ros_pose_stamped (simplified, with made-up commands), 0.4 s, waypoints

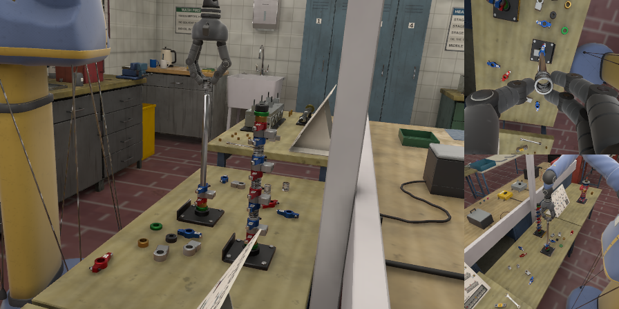R 590 -304 472, 0 0 -100, -98 18 0, 17, tips 0 -21 177, 15 22 179, -15 15 177. Base. Camera 650 -1614 602, 2 96 -28, 100 -1 6
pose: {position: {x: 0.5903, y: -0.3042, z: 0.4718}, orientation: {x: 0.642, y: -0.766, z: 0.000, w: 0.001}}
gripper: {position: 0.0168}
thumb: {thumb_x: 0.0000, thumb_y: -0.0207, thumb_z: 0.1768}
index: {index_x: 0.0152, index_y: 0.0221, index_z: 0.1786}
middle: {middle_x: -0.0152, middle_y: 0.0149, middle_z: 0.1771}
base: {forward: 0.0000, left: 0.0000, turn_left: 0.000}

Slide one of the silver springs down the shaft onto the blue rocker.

pose: {position: {x: 0.5916, y: -0.3053, z: 0.3888}, orientation: {x: 0.640, y: -0.763, z: -0.074, w: -0.046}}
gripper: {position: 0.0017}
thumb: {thumb_x: 0.0000, thumb_y: -0.0150, thumb_z: 0.1746}
index: {index_x: 0.0152, index_y: 0.0130, index_z: 0.1755}
middle: {middle_x: -0.0152, middle_y: 0.0159, middle_z: 0.1770}
base: {forward: -0.0001, left: -0.0001, turn_left: -0.001}
